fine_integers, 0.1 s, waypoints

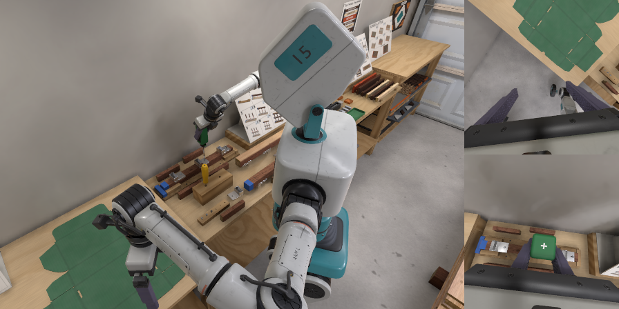R 565 -285 212, 44 -24 -86, -47 -88 0, 42. L 345 456 358, 0 0 -100, 33 -94 0, 128. Base. Camera 63 718 1020, 25 -72 -64, -95 -32 -1
56528,-28534,21243,28273,-7091,7636,4187,34473,45560,35775,-30945,-5313,-53,12800,0,0,0

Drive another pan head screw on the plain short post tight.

56591,-28725,20488,28312,-7107,7528,3181,34495,45546,35810,-30939,-5311,-35,12800,0,1,2
